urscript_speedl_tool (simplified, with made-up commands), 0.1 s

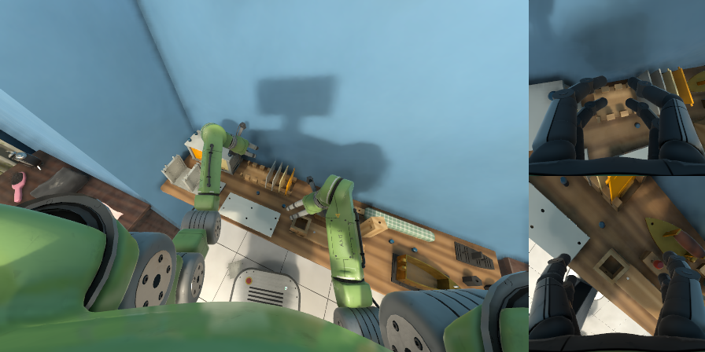R 172 663 283, -9 97 24, 94 0 35, 126, tips 18 -74 147, 18 74 147, -18 74 147, -18 -74 147. L -62 631 561, 46 78 43, 78 -12 -61, 28, tips 18 22 146, 18 -22 147, -18 -22 147, -18 22 146. Base. Camera 1652, 0 84 55, 100 0 0

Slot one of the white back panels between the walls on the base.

right: speedl(in_tool([-0.006, 0.000, -0.004, 0.00, 0.00, 0.00]), a=5)
right: rq_move(0)
right: set_thumb([0.000, 0.000, 0.000])
right: set_index([0.000, 0.000, 0.000])
right: set_middle([0.000, 0.000, 0.000])
right: set_ring([0.000, 0.000, 0.000])
left: speedl(in_tool([-0.005, 0.041, 0.021, 0.00, -0.03, -0.06]), a=5)
left: rq_move(197)
left: set_thumb([0.000, 0.000, 0.000])
left: set_index([0.000, 0.000, 0.000])
left: set_middle([0.000, 0.000, 0.000])
left: set_ring([0.000, 0.000, 0.000])
set_base([0.000, 0.000, 0.00])
